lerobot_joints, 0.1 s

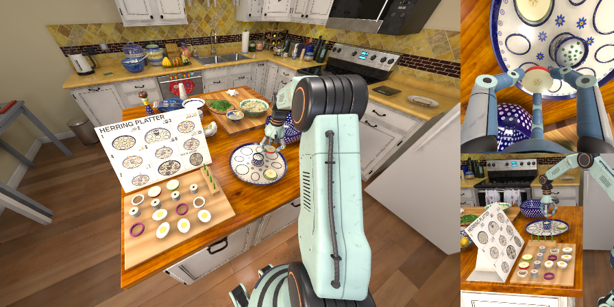R joints 31 32 82 4 60 -57, 472 -290 83, -1 0 -100, 91 41 -1, 49, tips 0 -32 146, 28 16 146, -29 17 147. Torso joints 276. Base. Camera 45 171 616, 64 -33 -70, -47 -89 0
{"j1.pos": 31.3, "j2.pos": 31.6, "j3.pos": 82.4, "j4.pos": 4.4, "j5.pos": 60.0, "j6.pos": -57.3, "grip.pos": 35, "thumb_x.pos": 0.0, "thumb_y.pos": -31.9, "thumb_z.pos": 146.4, "index_x.pos": 28.4, "index_y.pos": 16.4, "index_z.pos": 146.3, "middle_x.pos": -28.9, "middle_y.pos": 16.8, "middle_z.pos": 146.7, "t1.pos": 276.3, "forward.pos": 0.0, "left.pos": 0.0, "turn_left.pos": 0.0}

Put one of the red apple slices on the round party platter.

{"j1.pos": 32.7, "j2.pos": 35.3, "j3.pos": 79.2, "j4.pos": 4.3, "j5.pos": 59.1, "j6.pos": -58.8, "grip.pos": 25, "thumb_x.pos": 0.0, "thumb_y.pos": -27.2, "thumb_z.pos": 144.9, "index_x.pos": 22.5, "index_y.pos": 13.0, "index_z.pos": 144.7, "middle_x.pos": -22.8, "middle_y.pos": 13.3, "middle_z.pos": 145.1, "t1.pos": 276.3, "forward.pos": -0.1, "left.pos": 0.1, "turn_left.pos": 0.0}
